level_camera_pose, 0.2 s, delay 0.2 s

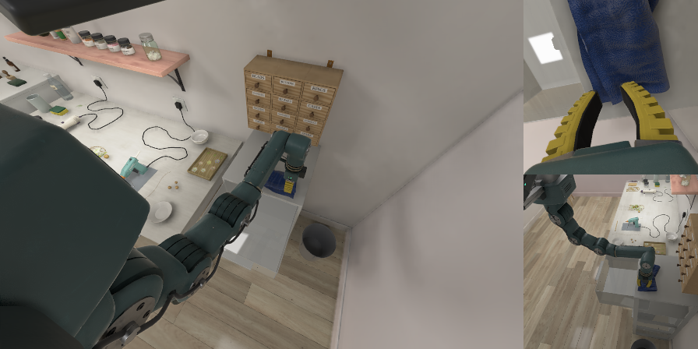R 118 644 401, 0 100 -2, 34 2 94, 31. Base. Head 113 54. Camera 1565, 0 81 58, 100 0 0
R530661350500600498534502594031 B500500500 E500500

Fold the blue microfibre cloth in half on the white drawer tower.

R530668350499600497531503595030
